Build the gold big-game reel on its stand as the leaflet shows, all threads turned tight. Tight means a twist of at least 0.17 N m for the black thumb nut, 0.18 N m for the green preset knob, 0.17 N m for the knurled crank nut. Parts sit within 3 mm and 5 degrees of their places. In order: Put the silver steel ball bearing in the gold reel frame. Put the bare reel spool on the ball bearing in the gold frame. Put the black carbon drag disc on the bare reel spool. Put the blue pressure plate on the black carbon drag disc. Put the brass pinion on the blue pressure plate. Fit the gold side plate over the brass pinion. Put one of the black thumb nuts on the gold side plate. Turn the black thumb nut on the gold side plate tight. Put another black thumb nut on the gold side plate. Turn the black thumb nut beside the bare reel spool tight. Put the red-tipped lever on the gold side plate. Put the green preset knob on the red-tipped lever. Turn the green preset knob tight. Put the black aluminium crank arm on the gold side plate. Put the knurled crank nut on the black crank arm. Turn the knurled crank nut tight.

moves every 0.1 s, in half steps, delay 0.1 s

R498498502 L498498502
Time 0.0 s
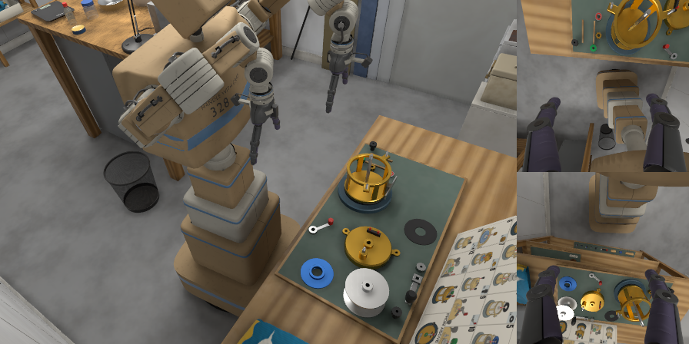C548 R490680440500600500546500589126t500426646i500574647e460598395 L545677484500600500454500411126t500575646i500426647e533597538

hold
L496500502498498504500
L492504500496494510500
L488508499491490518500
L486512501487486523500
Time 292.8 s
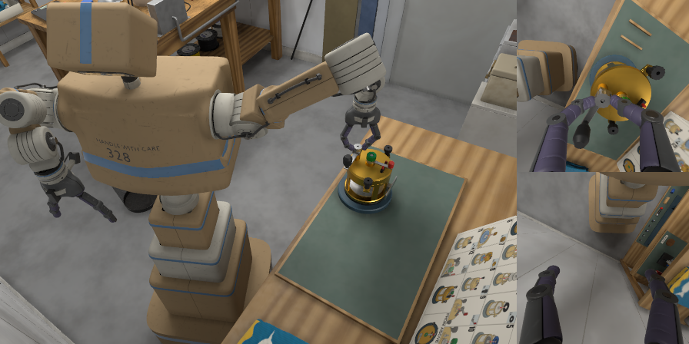C548 R378680385500600500599500484126t500426646i500574647e326598400 L557700450500600499599500484018t500518645i500483645e536603407

L500496506502618500500
L502496506500620498500
L502496506500620498500
L502496506500618498500e506516492
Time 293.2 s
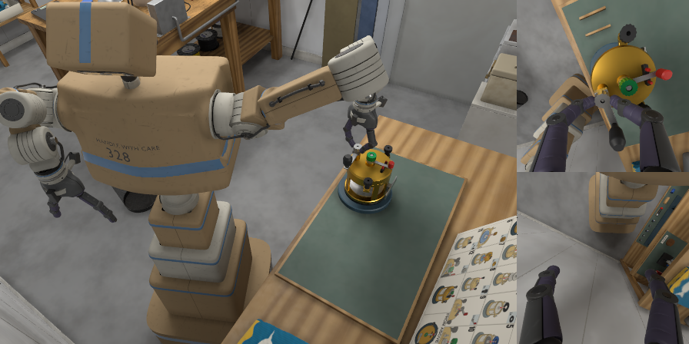C548 R378680385500600500599500484126t500426646i500574647e326598400 L557700450500600500554500416018t500518645i500483646e538605406

L502496504500620500500
L502496504500618500500
L502496504500618498500
L502496502500620498500
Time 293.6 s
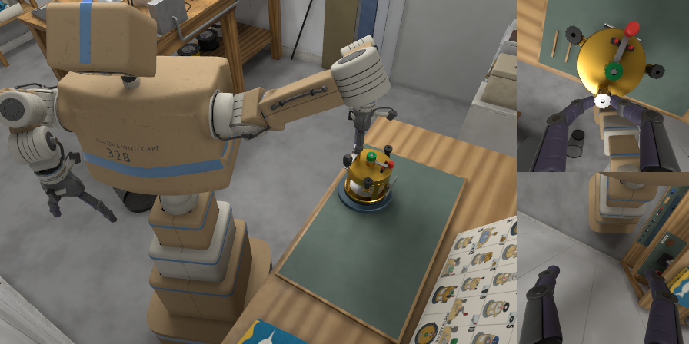C548 R378680386500600500599500484126t500426646i500574647e327598400 L557700450500600500473500404018t500518645i500483646e539608404

L502496502500618500500t500485494i500522490
L502496502500598500500t500495498i500508497e508514494
L502496502498570500500t500501500i500499500
L500496500498518498500t500503500i500497500
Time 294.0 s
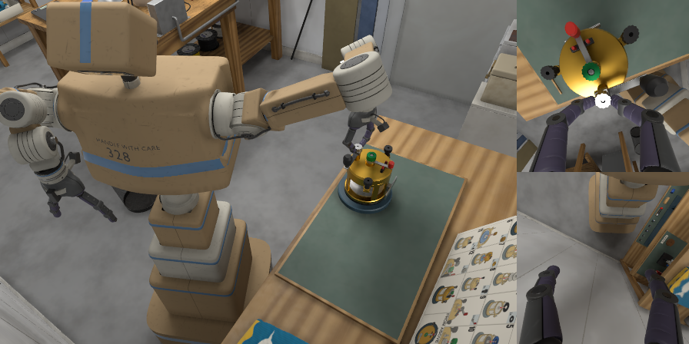C548 R379680385500600500599500484126t500426646i500574647e327598400 L557700451500600500415500448020t500519645i500482646e540610403

L500496500500462498500
L498496502500418500500
L498498504500392500500
L498498504500380500500t500501500i500498500
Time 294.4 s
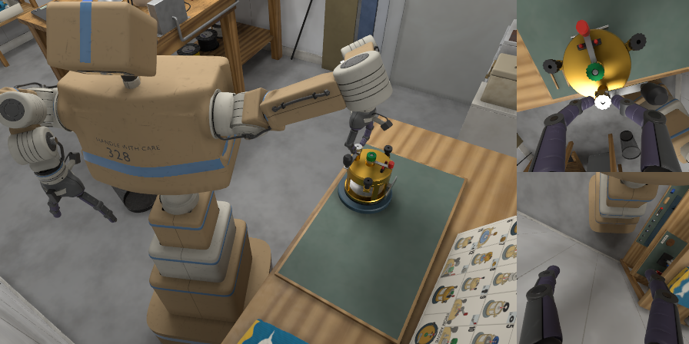C548 R378680385500600500599500484126t500426646i500574647e326598400 L557700450500600500435500424025t500521645i500480646e540610403

L498496502498378500500e496492506
L498496502498376500500i500498501
L498498504500376500500t500501501
L498498502500380500500
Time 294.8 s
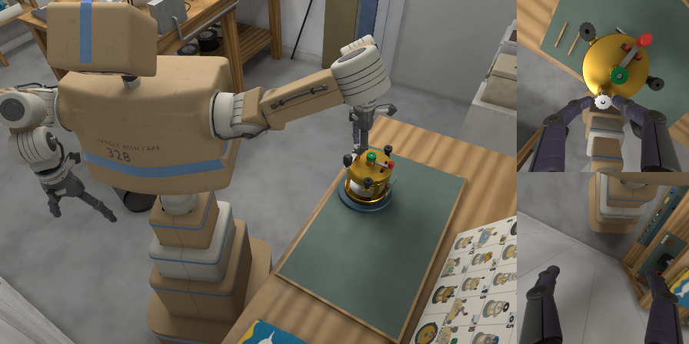C548 R378680385500600500599500484126t500426646i500574647e326598400 L557700450500600500514500401028t500522645i500478646e539608405

L498496502500378500500
L498496502500380500500t500501500e494492502
L498498502500380500500
L500498502500380500500
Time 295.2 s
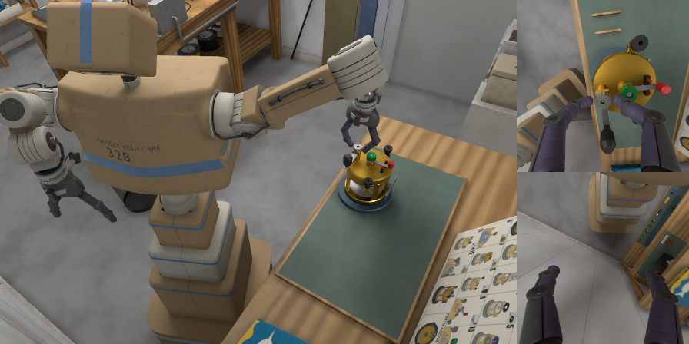C548 R378680385500600500599500484126t500426646i500574647e326598400 L557700450500600500584500446029t500523646i500477647e538605406

L500498502500380500500
L498496504500378500500
L498496502500378500500e494490506
L498496502500376500500
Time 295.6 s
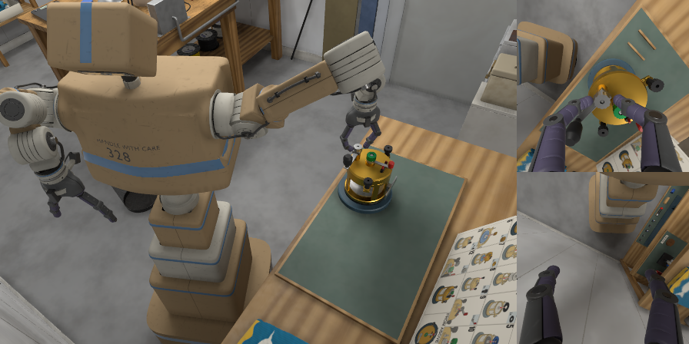C548 R378680385500600500599500484126t500426646i500574647e326598400 L557700451500600500596500527030t500524646i500477647e536602408

L498498502500376500500
L498498504498378500500e496490508
L498498502498380500500
L498498504500380500500
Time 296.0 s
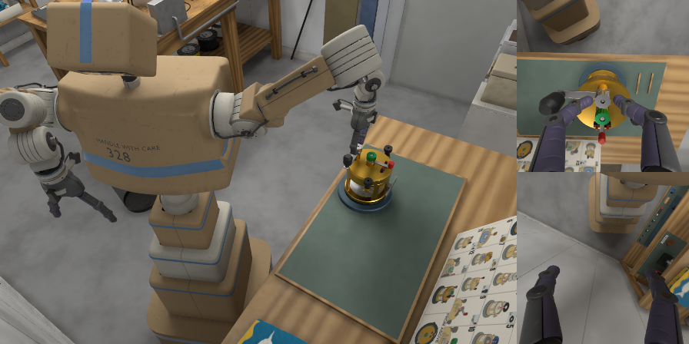C548 R378680385500600500599500484126t500426646i500574647e326598400 L557700450500600500541500591030t500524646i500477647e535600409

L498496502500380500500
L500496502500378500500e494490508
L500498502500384500500t500495500i500505500
L500498502500400500500
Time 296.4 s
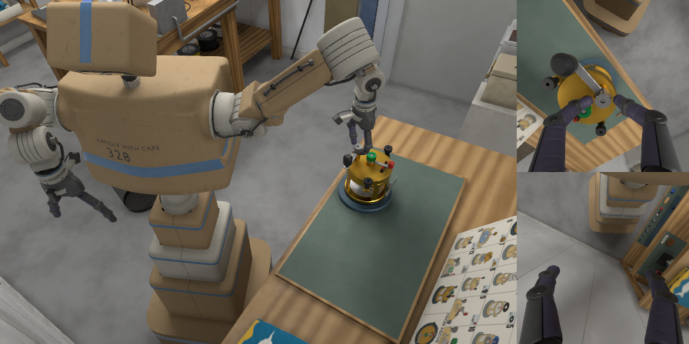C548 R378680385500600500599500484126t500426646i500574647e326598400 L557700450500600500459500591030t500524646i500478647e533597411

L498498502498422500500t500495500i500505500
L498496502498456500500t500495498i500507497
L498496502500484500500t500488495i500518493
Lt500481491i500528486
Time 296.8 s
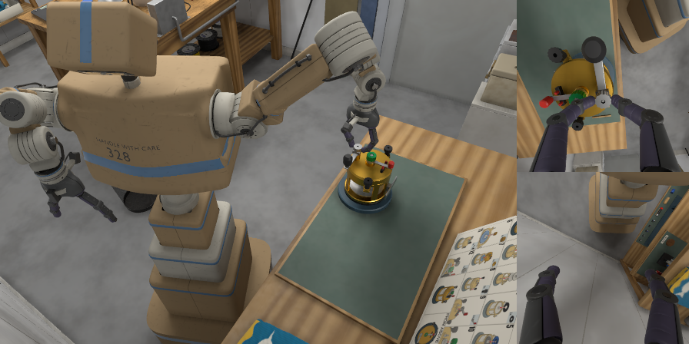C548 R378680386500600500599500484126t500426646i500574647e326598400 L557700450500600500423500564021t500519646i500482646e532596413

Lt500480491i500528486
L498496504500504500500t500476489i500533482
L498496504500522500500t500468481i500544469
L498496502500546500500t500467480i500545467e504508492
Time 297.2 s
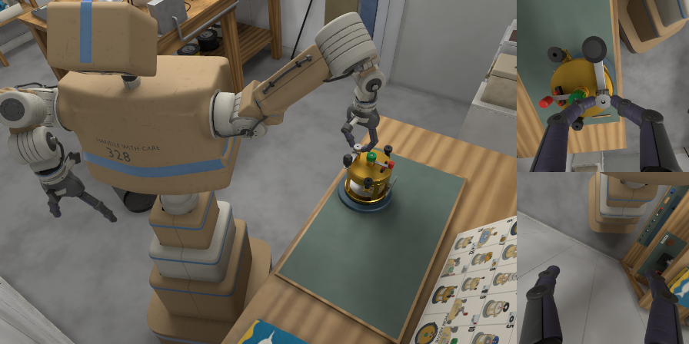C548 R378680385500600500599500484126t500426646i500574647e326598400 L557700450500600500424500565018t500518645i500483646e532596413

L498496502500576500500t500466479i500547466
L498496502500598500500t500466480
L498494502500610500500e509512488
L498494502500612500500
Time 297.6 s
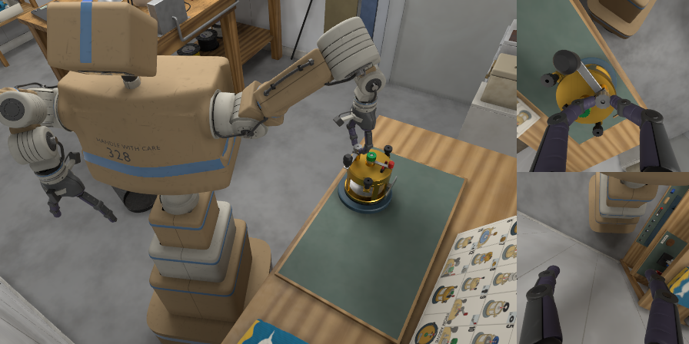C548 R379680385500600500599500484126t500426646i500574647e326598400 L557700450500600500471500596017t500517645i500484645e533597411

L498496502500614500500
L498496504500614500500
L498494504500612500500e506514490
L498494504500612500500
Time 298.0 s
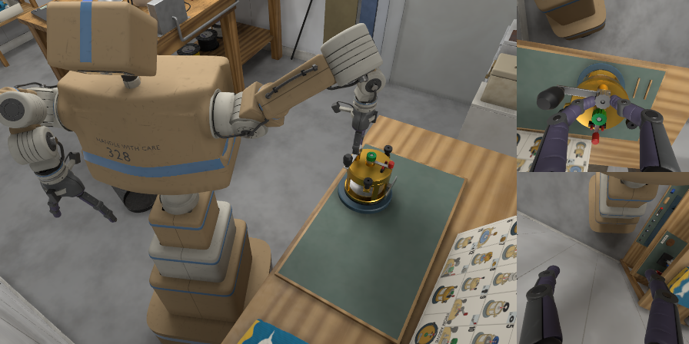C548 R378680385500600500599500484126t500426646i500574647e326598400 L557700450500600500548500588017t500517645i500483645e535599410

L498496504500614498500
L498494504500614498500
L500494504500612500500e507514488
L500496504500612500500
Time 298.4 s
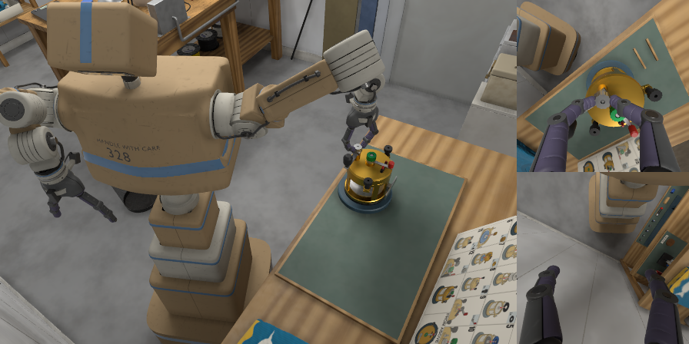C548 R378680385500600500599500484126t500426646i500574647e326598400 L557700450500600500596500527017t500517645i500483645e536602408

L500494504500614500500
L500494504500614498500
L500494504500612498500
L500494504500612498500e506512490
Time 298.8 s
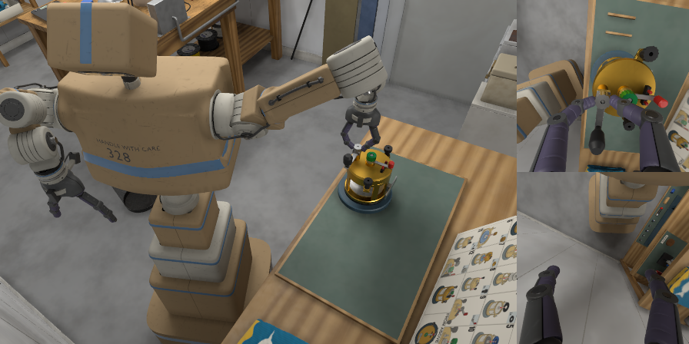C548 R378680385500600500599500484126t500426646i500574647e326598401 L557700450500600500586500449017t500517645i500483645e537604407

L500494504500612498500
L500494504500610500500
L500494504500588500500
L500494504500562500500
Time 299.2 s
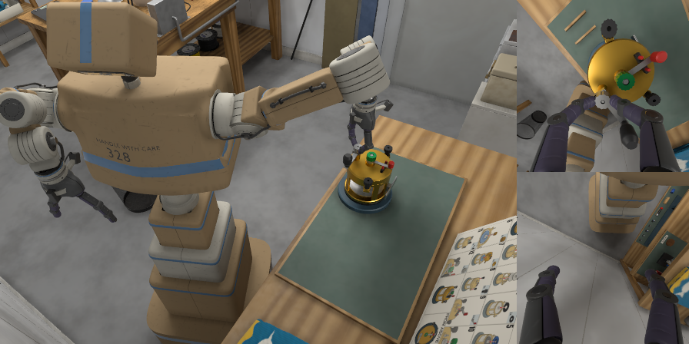C548 R378680385500600500599500484126t500426646i500574647e326598400 L557700450500600500528500404017t500517645i500484645e538607405

L500494504500544498500
L500494502500542498500
L500494502500542500500
L500494504498542500500e504508496
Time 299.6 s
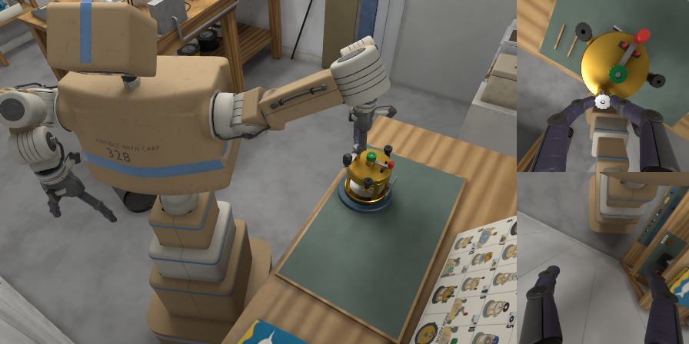C548 R378680385500600500599500484126t500426646i500574647e326598400 L557700450500600500495500400017t500517645i500484645e539607405

L500494504498542500500
L500494502500540500500
L500494502500532500500
L500494502500522498500
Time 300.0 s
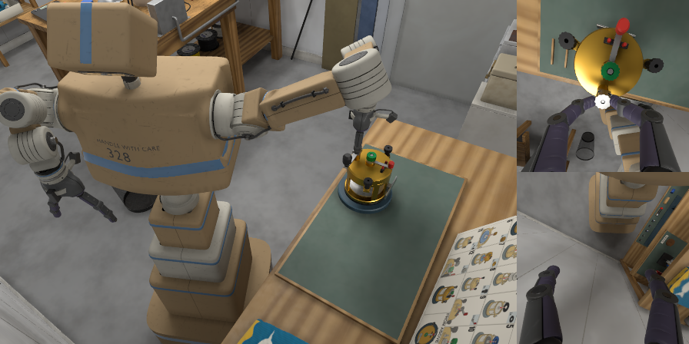C548 R379680385500600500599500484126t500426646i500574647e326598400 L557700450500600500467500405017t500517645i500484645e540609404

L500494502500516498500
L500494502500516500500
L500494502500516500500
L500494504498516500500
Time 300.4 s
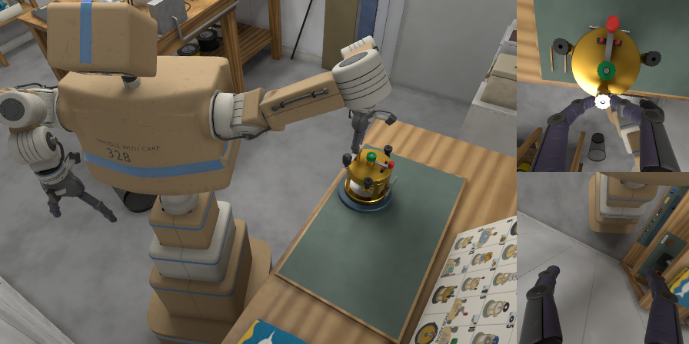C548 R378680385500600500599500484126t500426646i500574647e326598400 L557700450500600500457500410017t500517645i500484645e540609404

L498498502500500500500
hold
L498496502
hold
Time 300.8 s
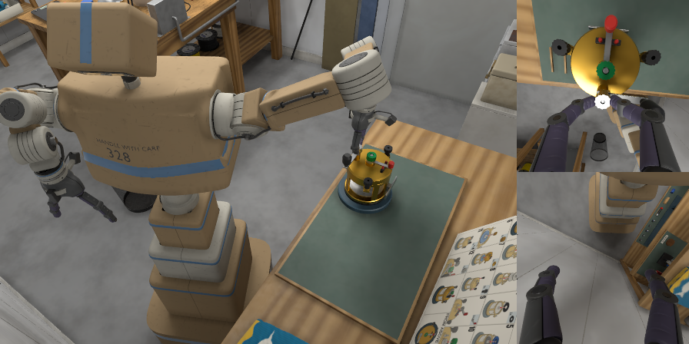C548 R379680385500600500599500484126t500426646i500574647e326598400 L557701450500600501456500410017t500517645i500484645e539609404

hold
Lt500469483i500544470
L498496502498500500500t500485494i500523490
Lt500501500i500500501
Lt500503500i500498500
Lt500504500i500497500
hold
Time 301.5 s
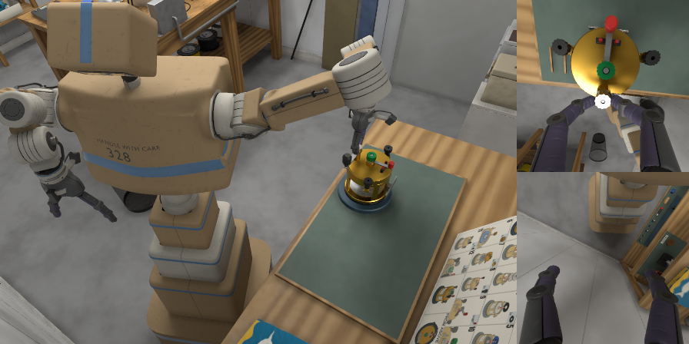C548 R378680386500600500599500484126t500426646i500574647e326598400 L557700450500600500456500410021t500519645i500481646e540609404

Lt500501500
hold
L498494504
L498478504t500499500
L502462504500496500500i500499500
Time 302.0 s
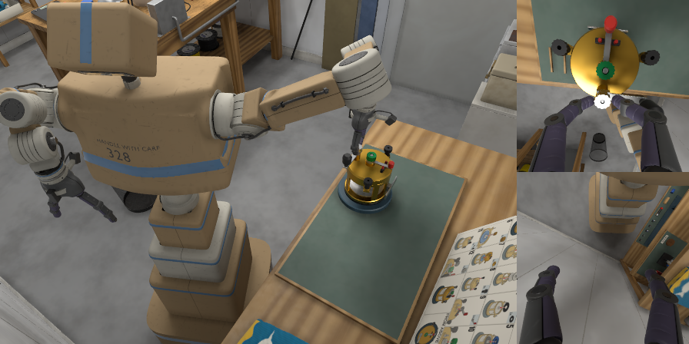C548 R379680385500600500599500484126t500426646i500574647e326598400 L557700450500600500456500410025t500522645i500480646e540609404

L510460504500482500500t500501500i500498500
L522470507500466500500
L535484512500444500500t500502501
L547494514500428500500
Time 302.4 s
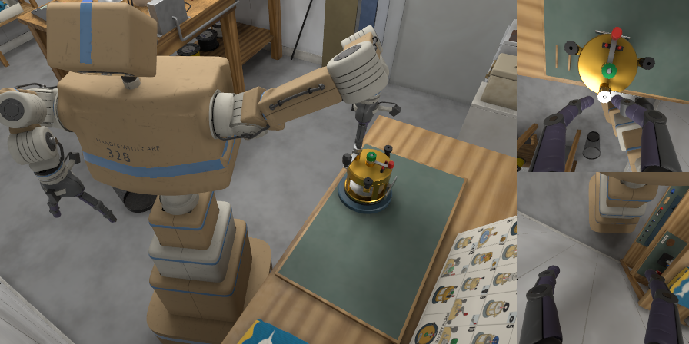C548 R378680385500600500599500484126t500426646i500574647e326598400 L559694451500600500467500405027t500522645i500478646e537605405

L555502517498414500500
L557508517500406498500
L559520517500404498500i500499500
L557532517500408498500
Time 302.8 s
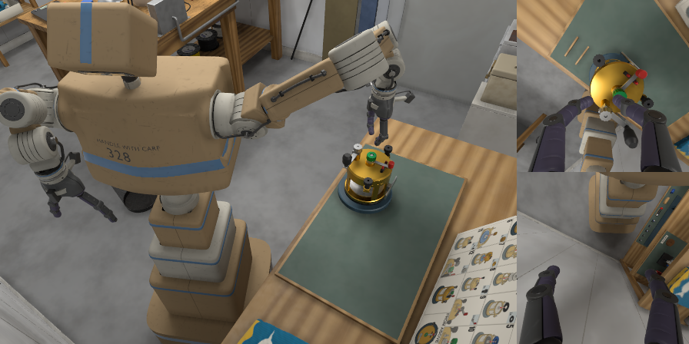C548 R379680386500600500599500484126t500426646i500574647e326598400 L570694454499600499524500403029t500523646i500478646e539604413

L549544514500420498500
L537550512500438498500
L522552507502460500500e523534515
L510546504502482498500e520534503
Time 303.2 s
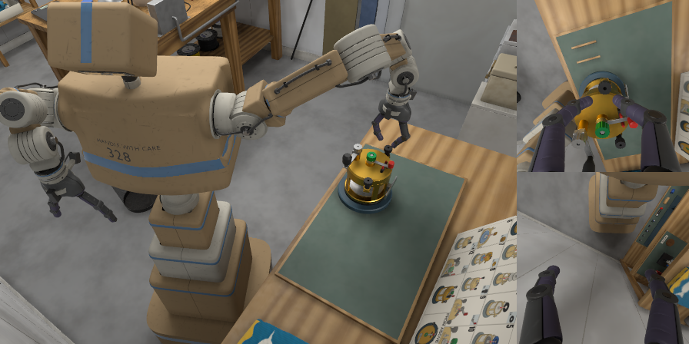C548 R379680386500600500599500484126t500426646i500574647e326598400 L581703456500600499572500430029t500523646i500477646e543607422

L500528502e512522497
L498512502500500498500t500495500i500504500
hold
Lt500495500
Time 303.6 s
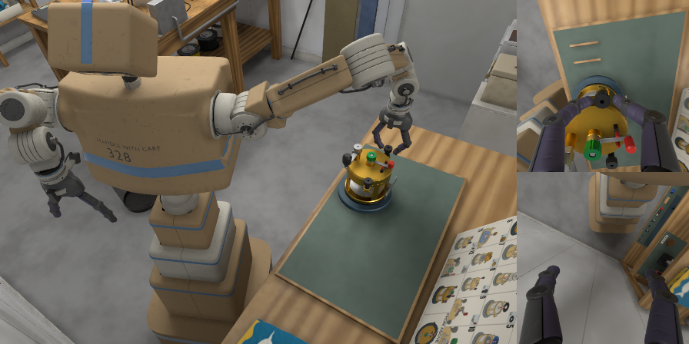C548 R378680385500600500599500484126t500426646i500574647e326598401 L582710456500600500577500436028t500522646i500477646e546612423

Lt500495500i500504500
Lt500492497i500511497
Lt500475488i500535482
Lt500463475i500551462
Lt500460471i500554455
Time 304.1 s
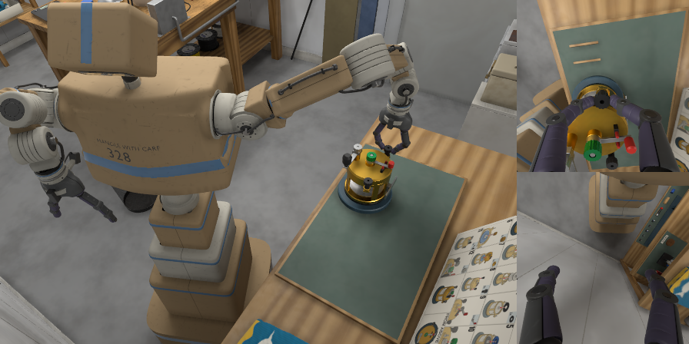C548 R379680385500600500599500484126t500426646i500574647e326598400 L582710456500600500577500436018t500516646i500482646e546612423

L498496504t500459471i500554455
Lt500460472
hold
Li500554455
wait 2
L498496504500504500500
L496496504500512500500
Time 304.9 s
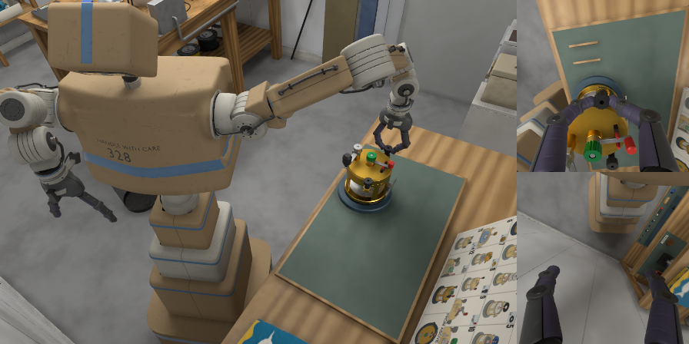C548 R379680385500600500599500484126t500426646i500574647e326598401 L582710456500600500577500436017t500515645i500482646e546612423

L496496504500514500500
L498496504500516500500
L498496504500516500500
L498494504498518500500
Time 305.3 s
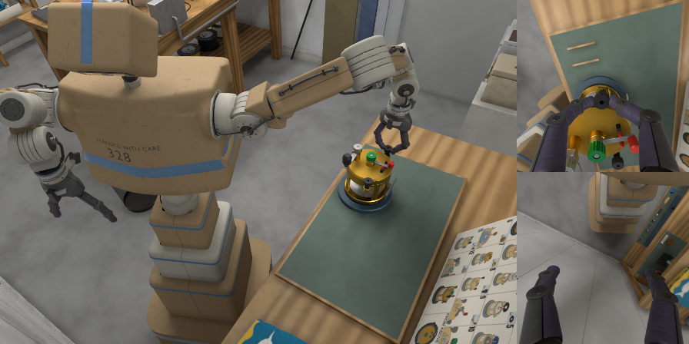C548 R379680385500600500599500484126t500426646i500574647e326598401 L582710456500600500570500429017t500515645i500482646e546613422

L498496504498518500500
L498496504500518500500
L498494504500514498500
L498496504500510498500
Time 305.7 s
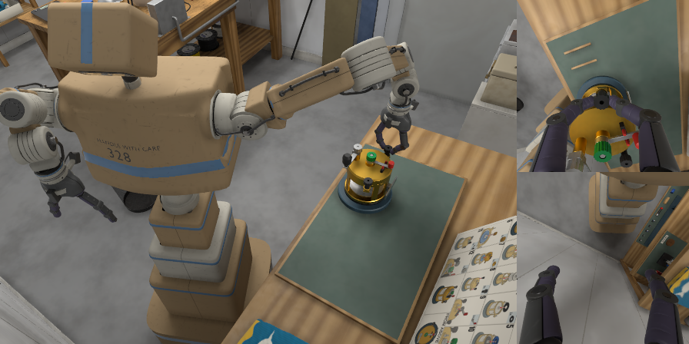C548 R378680385500600500599500484126t500426646i500574647e326598401 L582710456500600500562500421016t500515645i500482646e547613422

L498496504500508500500
L498496504500508500500
L498498502500498500500
hold
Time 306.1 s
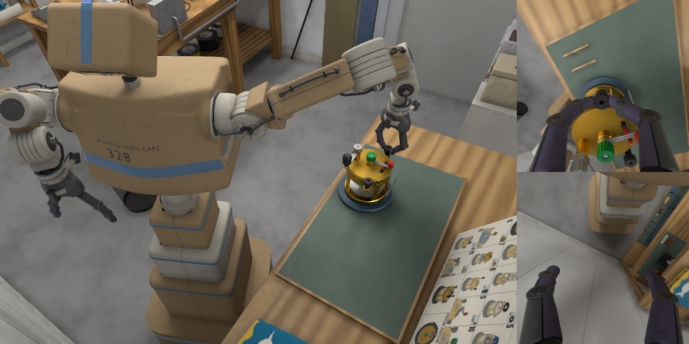C548 R378680385500600500599500484126t500426646i500574647e326598401 L582710456500600500558500418016t500515645i500482646e547613422

hold
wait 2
Lt500476488i500536480
L498496504t500498499i500504499
Lt500502500i500499500
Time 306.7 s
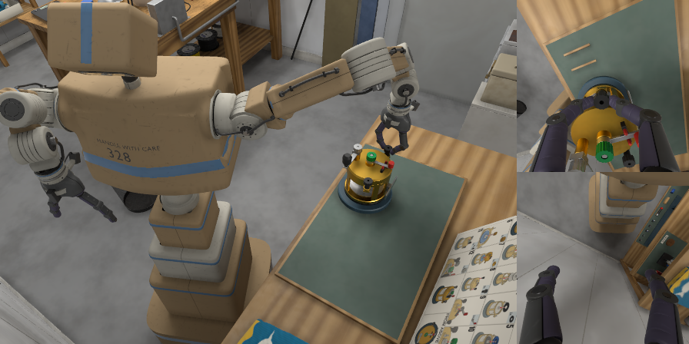C548 R378680385500600500599500484126t500426646i500574647e326598401 L582710456500600500560500420017t500516645i500482646e547613422

Lt500503500i500496500
Lt500503500i500496500
hold
Li500499500
